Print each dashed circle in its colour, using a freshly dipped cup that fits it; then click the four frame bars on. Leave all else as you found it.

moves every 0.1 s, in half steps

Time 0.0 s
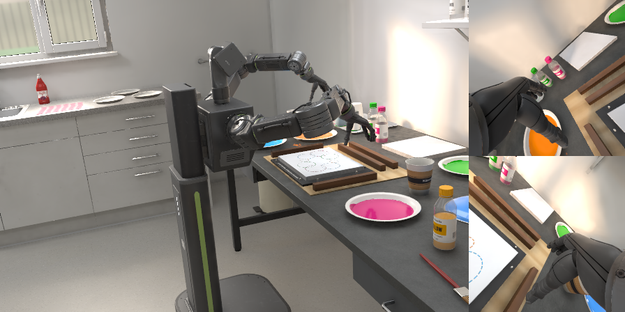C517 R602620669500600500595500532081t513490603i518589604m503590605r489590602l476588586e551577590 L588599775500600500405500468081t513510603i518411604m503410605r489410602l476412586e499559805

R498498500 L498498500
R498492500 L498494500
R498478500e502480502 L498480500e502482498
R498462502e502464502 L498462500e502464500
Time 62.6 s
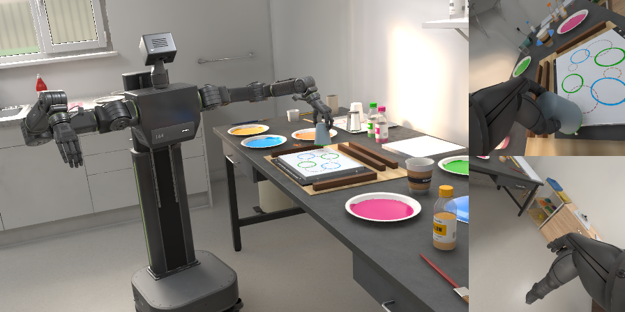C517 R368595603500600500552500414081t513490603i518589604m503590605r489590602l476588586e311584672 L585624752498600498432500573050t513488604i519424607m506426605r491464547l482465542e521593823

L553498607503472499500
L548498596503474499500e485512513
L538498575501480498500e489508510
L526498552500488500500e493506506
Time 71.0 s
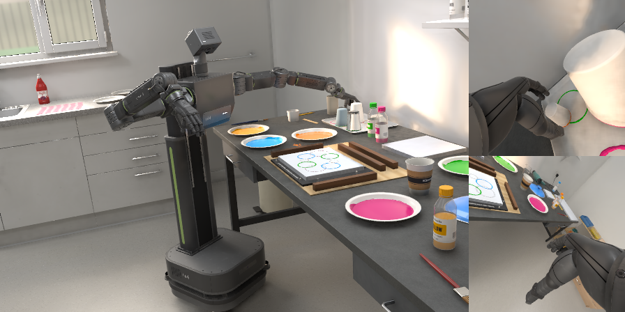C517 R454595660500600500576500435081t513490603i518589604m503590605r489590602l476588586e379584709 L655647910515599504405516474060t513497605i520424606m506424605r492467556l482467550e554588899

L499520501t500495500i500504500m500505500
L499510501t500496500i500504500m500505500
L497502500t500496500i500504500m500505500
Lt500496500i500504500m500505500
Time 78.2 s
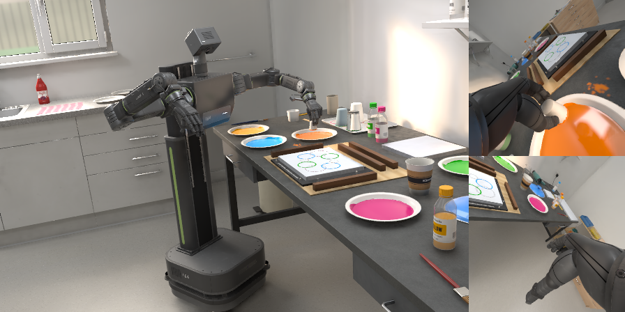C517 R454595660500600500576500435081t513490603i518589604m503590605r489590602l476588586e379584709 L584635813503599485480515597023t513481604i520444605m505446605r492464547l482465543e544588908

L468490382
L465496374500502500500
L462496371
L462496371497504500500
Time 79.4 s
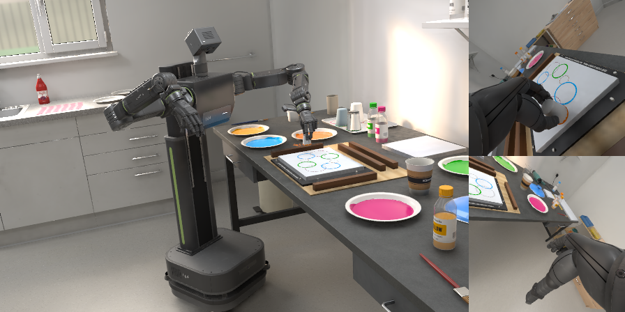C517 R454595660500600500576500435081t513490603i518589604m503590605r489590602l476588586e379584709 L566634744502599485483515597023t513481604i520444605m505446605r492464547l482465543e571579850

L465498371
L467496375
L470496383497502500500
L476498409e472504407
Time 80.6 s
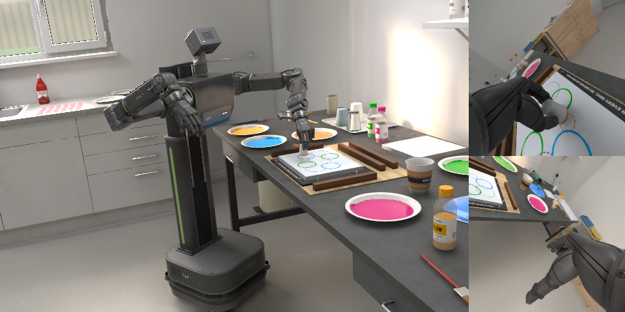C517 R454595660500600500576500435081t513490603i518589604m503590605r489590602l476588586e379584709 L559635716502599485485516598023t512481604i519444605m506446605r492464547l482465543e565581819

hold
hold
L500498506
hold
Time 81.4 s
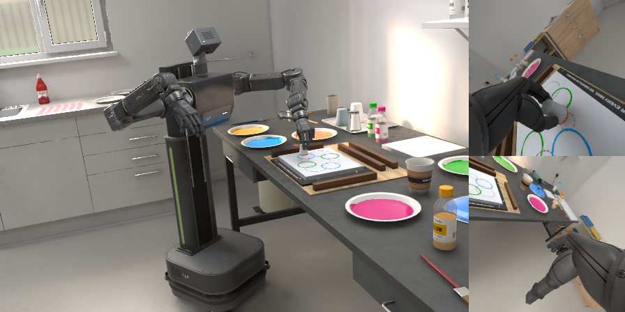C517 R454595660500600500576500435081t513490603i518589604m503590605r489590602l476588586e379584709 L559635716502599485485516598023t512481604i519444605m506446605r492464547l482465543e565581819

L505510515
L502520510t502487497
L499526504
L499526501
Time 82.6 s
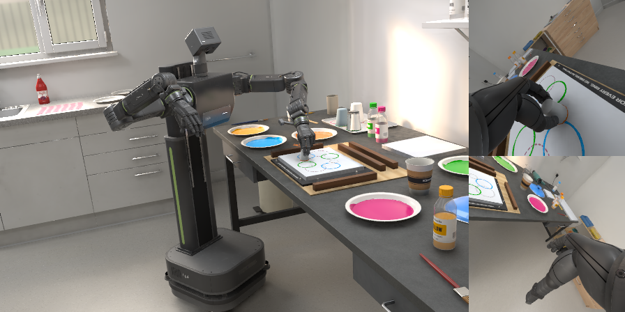C517 R454595660500600500576500435081t513490603i518589604m503590605r489590602l476588586e379584709 L560642718502599485485516598023t513481604i519443605m506446605r492464547l482465543e566585820

L500480506
L502468513
L507466534e511474532
L513468559
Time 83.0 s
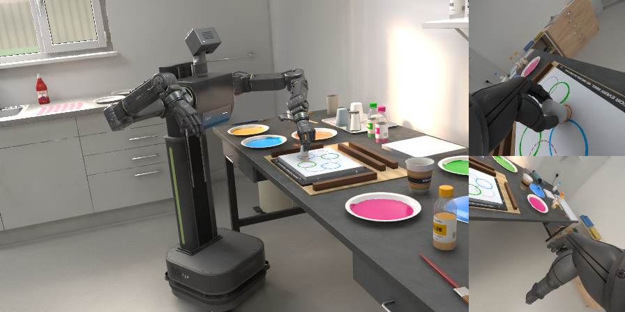C517 R454595660500600500576500435081t513490603i518589604m503590605r489590602l476588586e379584709 L561637721502599484485516598023t513481604i519443605m506446605r492464547l482465543e567583823

L519478587
L526490610
L528496622
L529498626e512496621
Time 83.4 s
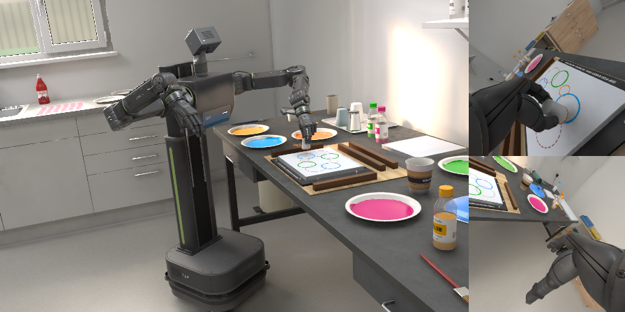C517 R454595660500600500576500435081t513490603i518589604m503590605r489590602l476588586e379584709 L565635739503599484485516597023t513481604i519443605m506446605r492464547l482465543e571580840

L529500626e503496622
L529500626e494494623
L531500628
L531500628
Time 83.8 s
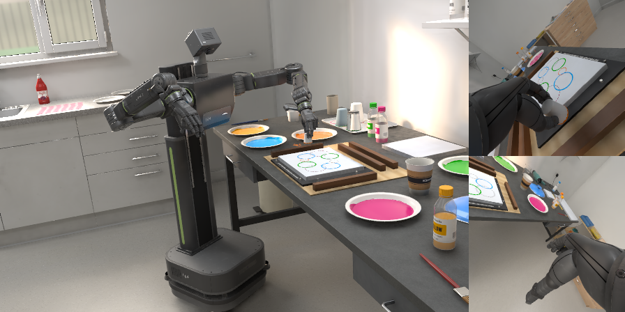C517 R454595660500600500576500435081t513490603i518589604m503590605r489590602l476588586e379585709 L571635761503599484485516597023t513481604i519443605m506446605r492464547l482465543e570580862

L529498626m499505498
L529500626
L529500626
L529500626e444514609
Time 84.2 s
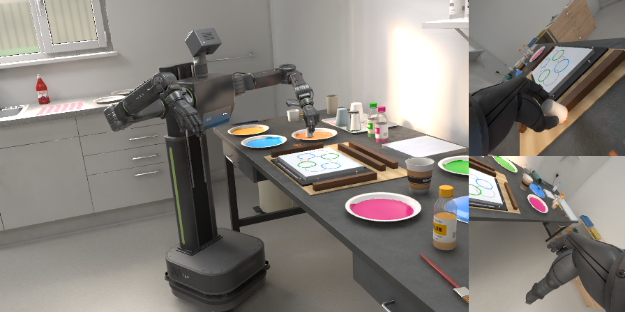C517 R454595660500600500576500435081t513490603i518589604m503590605r489590602l476588586e379585709 L576635783502599484485516597023t513481604i519443605m505446605r492464547l482465543e564583883

L529500626
L531500628
L529500626
L529500624
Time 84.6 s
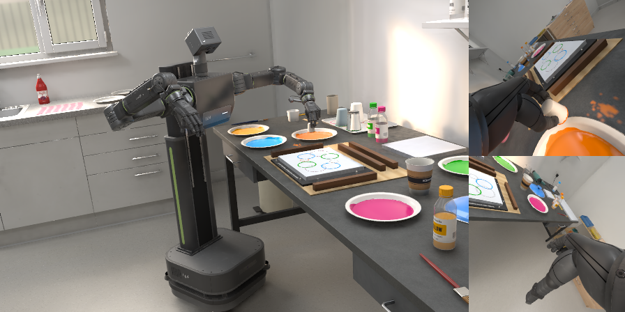C517 R454595660500600500576500435081t513490603i518589604m503590605r489590602l476588586e379584709 L581635805502599484485516597023t513481604i519443605m505446605r492464547l482465543e552586901

L527506614
L524514597
L518536569e463518528
L508554541e483514512
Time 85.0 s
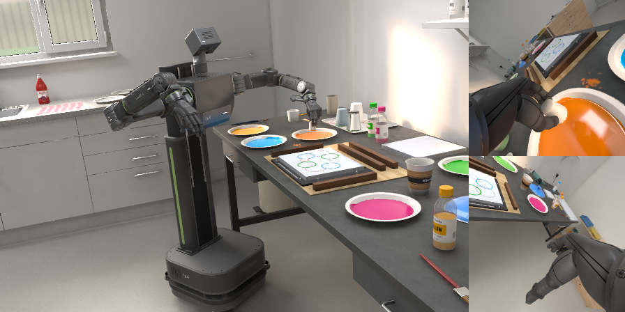C517 R454595660500600500576500435081t513490603i518589604m503590605r489590602l476588586e379584709 L585639820502599484485516597023t513481604i519443605m505446605r492464547l482465543e542589910

L503558520501498499500
L500550508
L499538504
L499528501
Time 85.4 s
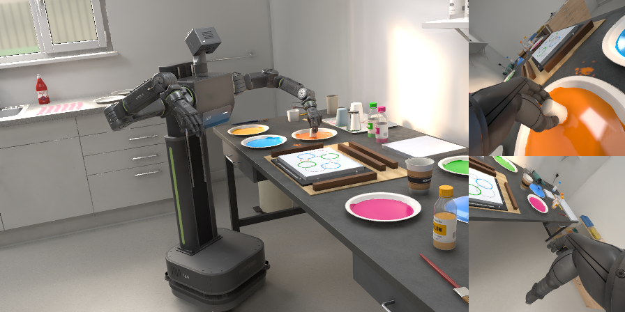C517 R454595660500600500576500435081t513490603i518589604m503590605r489590602l476588586e379584709 L585648822503599485484516597023t513481604i519443605m505446605r492464547l482465543e541590910

L499516501
L499504501
L499488501t500488498i500508498
L497470500500498500500
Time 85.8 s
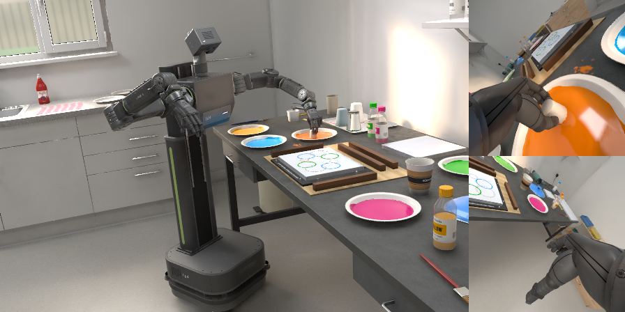C517 R454595660500600500576500435081t513490603i518589604m503590605r489590602l476588586e379584709 L585648822503599485484516597023t512481604i520444605m505446605r492464547l482465543e542589910

L498444496500496500500
L500428489500494500500
L500434465500492500500
L500452436500490500500t502487497
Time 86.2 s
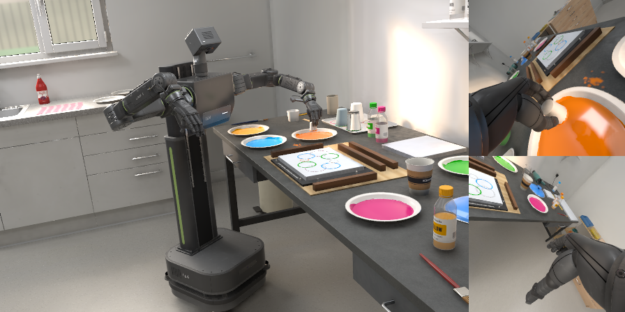C517 R454595660500600500576500435081t513490603i518589604m503590605r489590602l476588586e379584709 L586637818504599485480515597023t512481605i520444605m505446605r492464547l482465543e541589910

L500474407500486500500
L501488385500484500500
L501496374499484501500
L500496368497484500500
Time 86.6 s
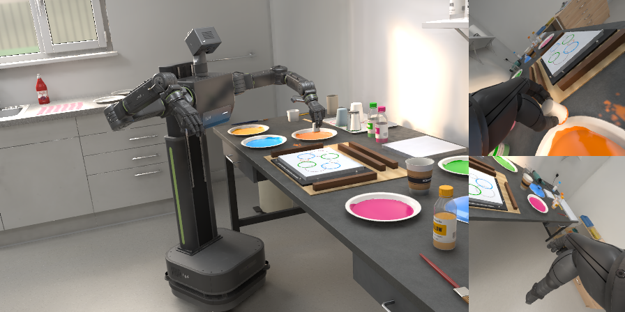C517 R454595660500600500576500435081t513490603i518589604m503590605r489590602l476588586e379584709 L586635798504599486471515595023t512481605i520444605m505446605r492464547l482465543e554585899

L499496367499484499500
L500496368499484499500e566478381
L500496368499484499500e557480372
L500498368499484499500e547486368
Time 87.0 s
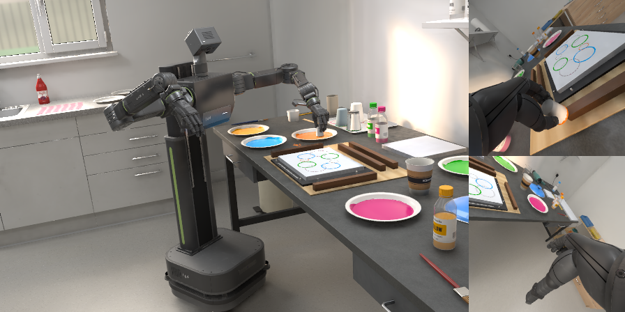C517 R454595660500600500576500435081t513490603i518589604m503590605r489590602l476588586e379584709 L586634775505599487462514591023t512481605i520444605m505446605r492464547l482465543e566581878

L500496368499484499500e537490365
L500496368499484499500e526494368
L502498370499484499500t503487497i498508498e516500364
L502498370499484499500e504500361
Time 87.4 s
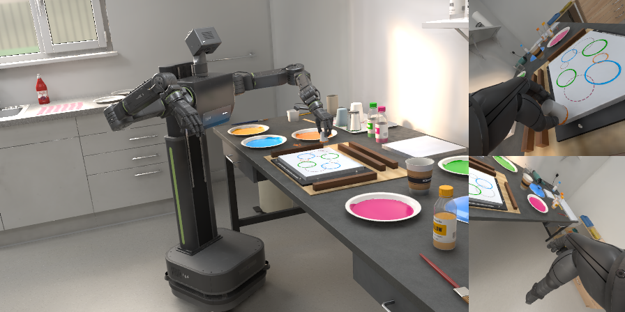C517 R454595660500600500576500435081t513490603i518589604m503590605r489590602l476588586e379584709 L587634751506599487454515587023t513481605i520444605m505446605r492464547l482465543e571580855

L502498370499484499500
L502498370500484497500
L502496370500484497500
L501496371499484499500
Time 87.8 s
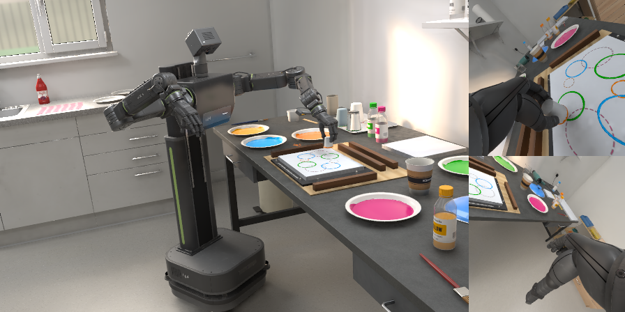C517 R454595660500600500576500435081t513490603i518589604m503590605r489590602l476588586e379585709 L587634728508599488446514583023t513481605i519444605m505446605r492464547l482465543e569580830

L502498375499484499500
L501498385497484497500
L502498411497488497500
L501500438499492499500
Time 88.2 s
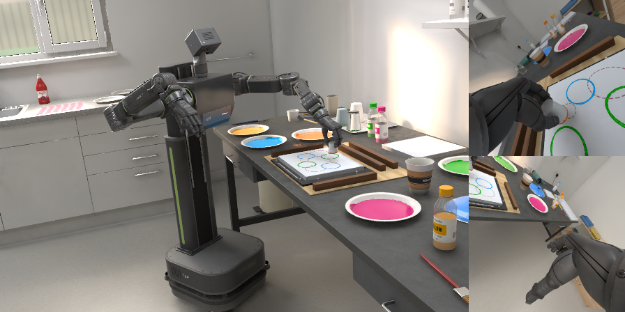C517 R454595659500600500576500435081t513490603i518589604m503590605r489590602l476588586e379585709 L587634708509599488439515578023t513481605i519444605m505446605r492464547l482465543e560584808

L502504466
L504510487
L501508499499498499500
Lt500487497
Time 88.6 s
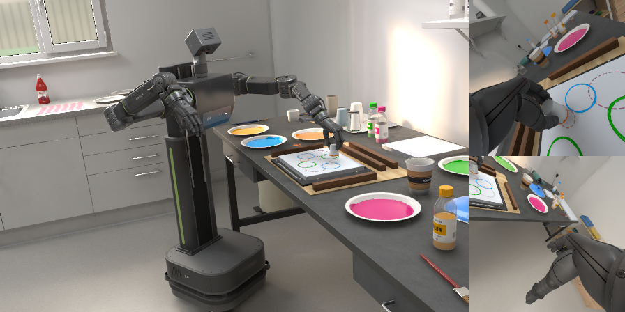C517 R454595660500600500576500435081t513490603i518589604m503590605r489590602l476588586e379585709 L588635705509599488438515577023t513481605i519444605m505446605r492464547l482465543e556586803

hold
hold
L499508504500500497500e497500497
L499520504e496502493
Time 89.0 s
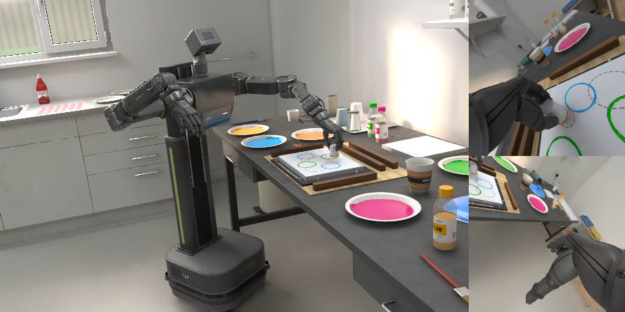C517 R454595660500600500576500435081t513490603i518589604m503590605r489590602l476588586e379584709 L587636705510599488438516577023t512481605i519444605m505446605r492464547l482465543e556586803

L497526503e494510492
L499526501
L500522503
L499518504
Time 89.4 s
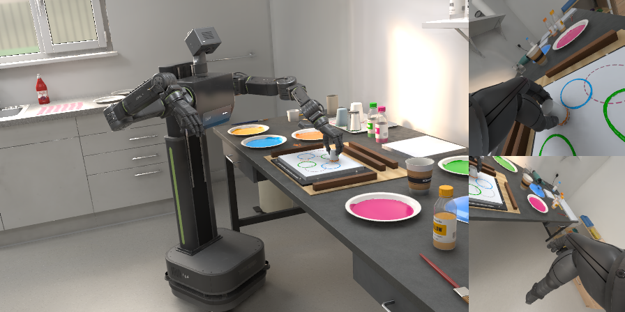C517 R454595660500600500576500435081t513490603i518589604m503590605r489590602l476588586e379584709 L587641705511599488438516577023t512481605i519444605m505446605r492464547l482465543e555588802

L499512504
L499508504
L500506503
hold
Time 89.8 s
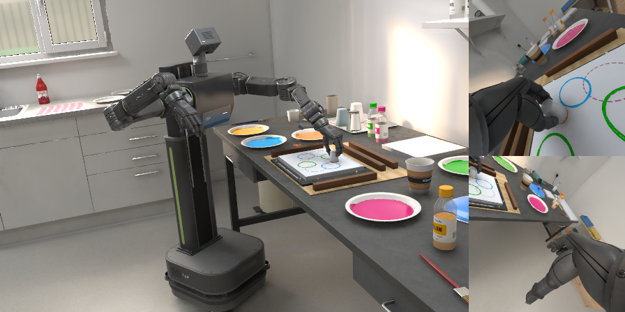C517 R454595660500600500576500435081t513490603i518589604m503590605r489590602l476588586e379584709 L587642705511599488438516577023t512481604i519444606m505446605r492464547l482465543e555588802

L500500503
L499492504
L500480506500498500500
L502468513500494500500
